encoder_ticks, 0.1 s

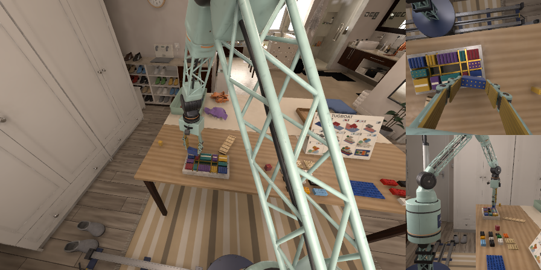R joints -30 40 112 1 28 -135, 652 362 117, 1 1 -100, 28 96 2, 75. Torso joints 147. Base. Camera 62 221 783, 73 10 -67, 13 -99 0
1706,2499,3320,2056,2361,516,75,147,0,0,2048

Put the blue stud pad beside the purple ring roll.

1728,2478,3380,2044,2337,408,65,147,0,0,2048
